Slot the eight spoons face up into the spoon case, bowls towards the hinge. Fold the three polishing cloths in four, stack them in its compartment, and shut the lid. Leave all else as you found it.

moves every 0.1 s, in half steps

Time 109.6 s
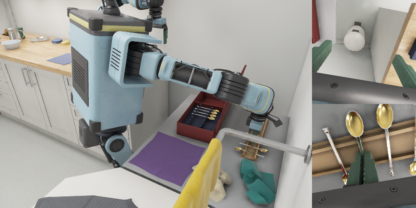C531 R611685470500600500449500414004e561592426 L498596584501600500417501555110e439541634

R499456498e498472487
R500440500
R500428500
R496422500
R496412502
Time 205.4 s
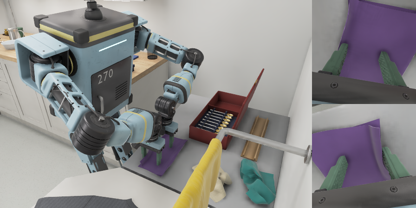C531 R490689444498600501414498551063e454604383 L507688470498600501586502449057e543606532

R495486503 L498478501499496498500e504482500
R491480500499500498500 L500476500499492498500
R492472497499500498500 L500476496499486498500
R492470493 L499480494500478500500
R494466487 L500480491500472500500
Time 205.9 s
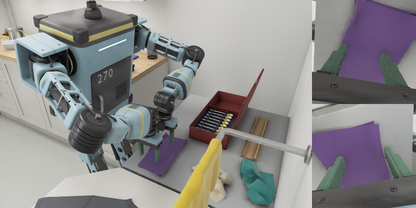C531 R488683443500600500414500551070e452600380 L507681469500600500591500458060e544603532

R494464483 L501482488500468500500
R491464478 L500482487500468500500
R490466471 L501482488500466500500
R490468467 L501482488500466500500
R491470464 L500482487500466500500
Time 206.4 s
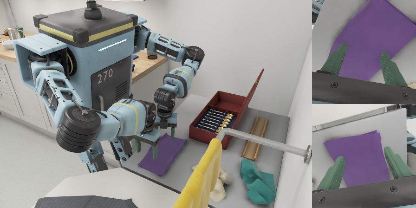C531 R486673436500600500414500551070e447594374 L507676466500600500599500489060e543604531

R488470463 L502480486502466499500
R490470462 L503482487502466499500
R490470462 L501484488499466498500
R490470462 L499486489499468498497e501496493
R488470462 L500490491500466500500e500498491
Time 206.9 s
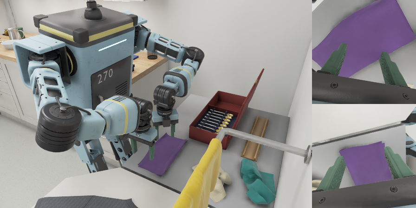C531 R483665427500600500414500551070e437587368 L507672463500600500598500519060e543603529

R488472463e467472483 L502496490500466500497e497504495
R491474469 L499500489500466500500e496508496
R493478472 L497500490500466500497
R495486480 L496502493500468500500
R498490487 L499502494500468500497
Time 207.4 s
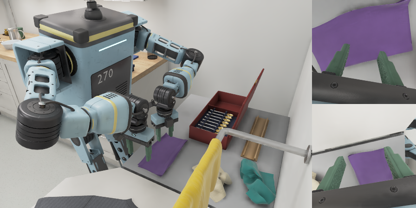C531 R480658418500600500414500551070e429582364 L507671460500600500585500552051e542605527

R499496494 L499502494500466500500
L498502492500466500497
L498502492500466500500
L498502492500466500497
L498502492499470498500
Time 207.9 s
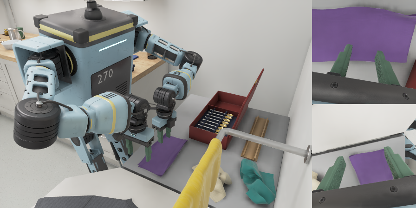C531 R480658417500600500414500551070e428581364 L506671458500600500564500577042e540609527

L499500494499476498500
L498500496500482500500
L499502498500488500500
hold
hold
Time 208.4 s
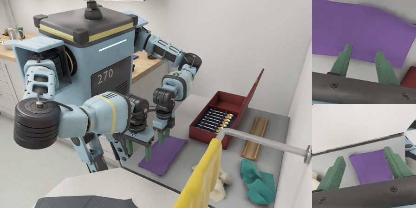C531 R480658417500600500414500551070e429581364 L506672457500600500551500586042e539610526

hold
L499506498
L499512498e498498496
L499522498
L498530496
L496538497
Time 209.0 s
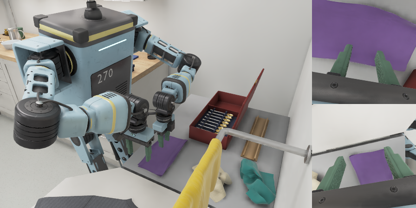C531 R480658417500600500414500551070e428581364 L506676457500600500551500586042e538612525

L498538496
L498538496
L498534496
L498528496
L499520498
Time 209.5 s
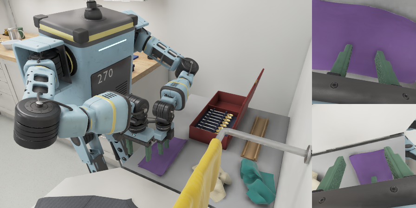C531 R480658417500600500414500551070e428581364 L506686455500600500551500586042e535616525

L500516500
L500512500
L500508500
L500506500
hold
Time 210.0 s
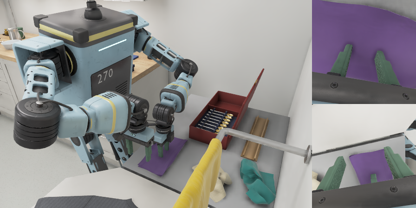C531 R480658417500600500414500551070e428581364 L506689455500600500551500586042e535618525

L500504500
L500502500500500500490
L498500501500500500490
L500502500500500500490
L501502502500500500503
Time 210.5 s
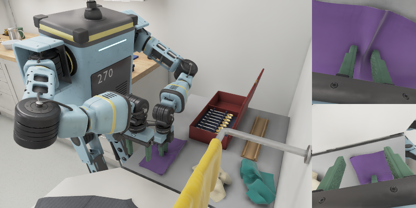C531 R480658417500600500414500551070e428581364 L505689455500600500551500586026e534618525

hold
hold
L500502500500500500490
L500502500500500500490
hold
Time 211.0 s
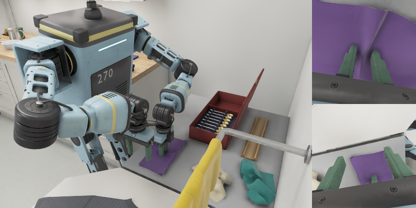C531 R480658417500600500414500551070e428581364 L505689456500600500551500586025e534618525

L500502500500500500503
L500502500500500500495
hold
hold
hold
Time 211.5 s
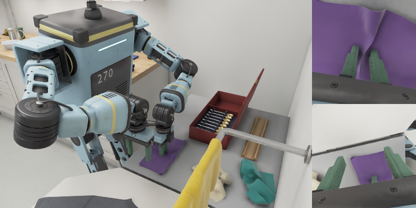C531 R480658417500600500414500551070e428581364 L505689455500600499551500586020e534618525

L500502500501500502491
hold
hold
hold
L500502500502500499496
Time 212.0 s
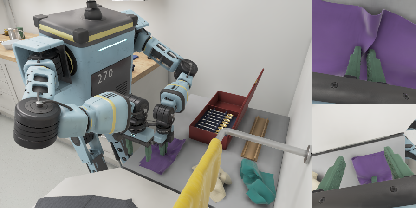C531 R480658417500600500414500551070e428581364 L505689456500600500551500586007e534618525

hold
hold
L501502502500500500495
hold
hold
hold
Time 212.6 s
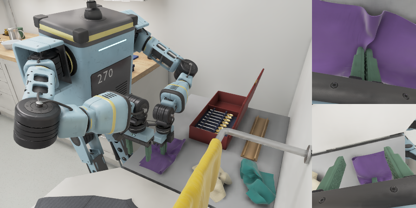C531 R480658417500600500414500551070e428581364 L505689456500600500551500586002e534618525

L500496500
L500490500
L502482499
L502474499e511484499
L500468500e513480498
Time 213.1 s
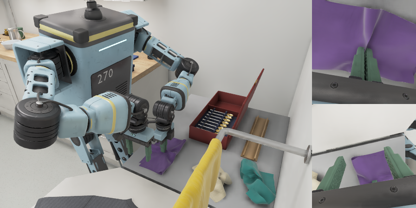C531 R480658417500600500414500551070e429581364 L505685456500600500552500586002e536616524

L500464500
L500460500
L500460500
L500462500
L500462500
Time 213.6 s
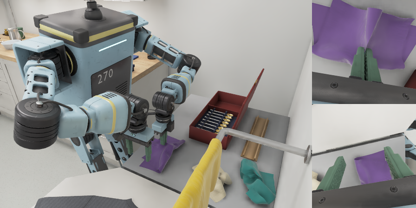C531 R480658417500600500414500551070e429581364 L505674456500600500551500586002e538611524

L500462500
L500460500
L500460500
L500462500
L500462500e507476496
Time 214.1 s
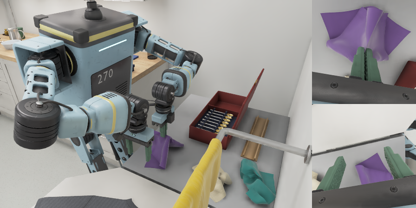C531 R480658417500600500414500551070e429581364 L505663456500600500551500586002e540607524

L500462500e507474496
L500460500
L500464500
L500466500
L500472500
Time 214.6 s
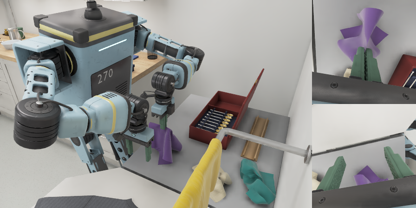C531 R480658417500600500414500551070e429581364 L505653456500600500551500586002e542601523

L500480500
L499486498
hold
hold
hold
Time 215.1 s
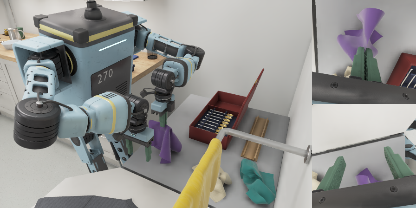C531 R480658417500600500414500551070e429581364 L505650455500600500551500586002e542599523

hold
hold
hold
hold
R502502504 L505502497
R505504506500500500488 L513502494
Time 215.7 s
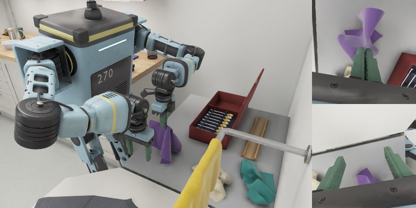C531 R481658418500600500414500551070e429581364 L506651455500600500551500586002e542599523

R512506510 L521504487
R516506514500500500474 L528508484
R519508520 L534510479
R520510521499500498487 L539512476
R521510519 L539516476
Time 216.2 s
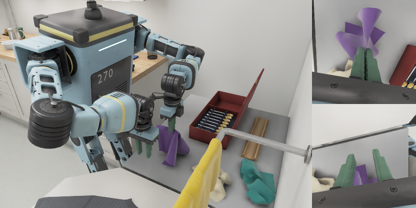C531 R485660422500600500414500551032e435583367 L515653450499600501551500586002e542600522

R517508516500500500500 L538520477
R511506513 L536524478
R506504508 L534530479
R504502503 L530534480
L529536481
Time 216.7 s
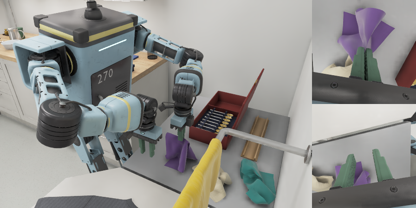C531 R488661424500600500414500551032e439585369 L524661444500600501551500586002e540602519

L530536483e495506489
L528538484
L524538486
L519538488
L515538490
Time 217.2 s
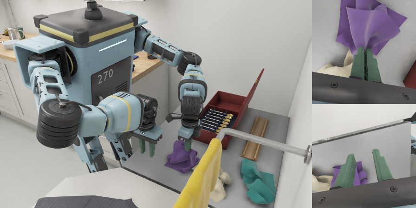C531 R488661424500600500414500551032e439585368 L531671440500600501551500586002e537605516

L510540493
L509536496
L507528496
L503520496
L501512497497500499540
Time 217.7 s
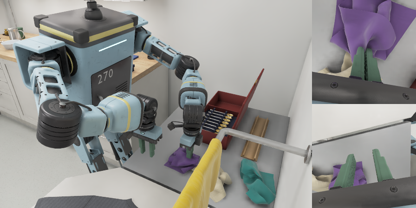C531 R488661424500600500414500551032e439585368 L533679439500600501551500586002e534609514

L502506499499500498540
L503502501500500500540
L500500500
hold
hold
hold
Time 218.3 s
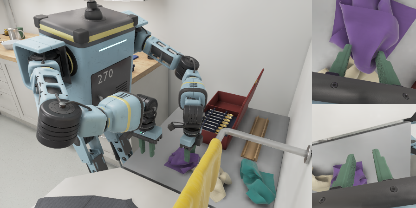C531 R488661424500600500414500551032e439585368 L533680439500600500552500586044e534610514

L499494503500504500500
L499488507500508500500
L496480511500512500500
L494472514500518500500
L495464521500524500500
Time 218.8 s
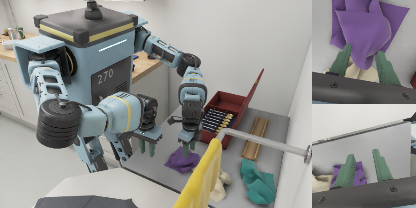C531 R488661424500600500414500551032e439585368 L532675442500600500562500579044e537608517

L494460523500528500500e520472521
L493460526501530502500
L492466529501530502500
L494478532500530500500
L495482534500532500497
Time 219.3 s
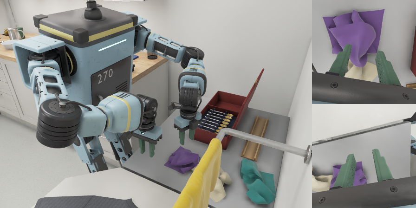C531 R488662424500600500414500551032e439585369 L530666449500600499580500560044e542602524

L494490537501532502500
L494496541501532502500
L495498543500532500500
L495498540500532500496
L495500540502532499500
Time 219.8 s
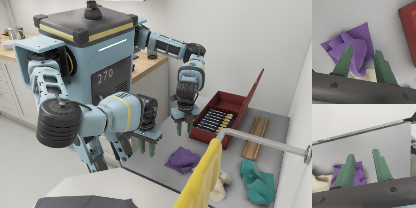C531 R488661424500600500414500551032e439585369 L528665461500600500595500530037e545600534

L494500541502532499500
L494498541500534500500e511486535
L496498542501534502496
L496498542501532502500
L495498538500530500500
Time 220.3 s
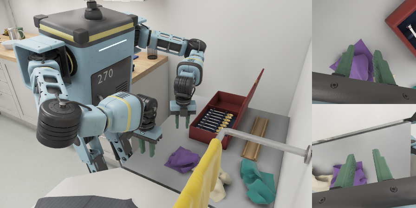C531 R488661424500600500414500551032e439585368 L527664472500600500600500498033e548598544

L495498536500528500500
L495500530500524500500
L497500521500516500500
L500500513501510502500
hold
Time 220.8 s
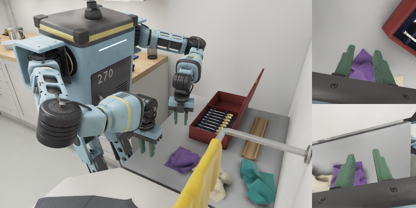C531 R488661424500600500414500551032e439585368 L526664478500600500598500482033e548596551

hold
L500500500
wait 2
R504502503 L501502497500502500500
R509506504 L501506493500506500500
R515512508 L500512487500510500500
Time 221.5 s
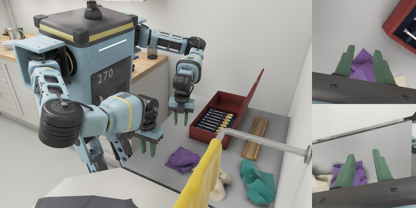C531 R489662425500600500414500551032e440585369 L526665478500600500598500478033e548597550

R520516513 L502516481500514500497
R524520517 L504520478500516500500
R529524519 L503524474500520500500
R532524520 L504526471499522498500
R530524521e531510522 L504526471499522498500
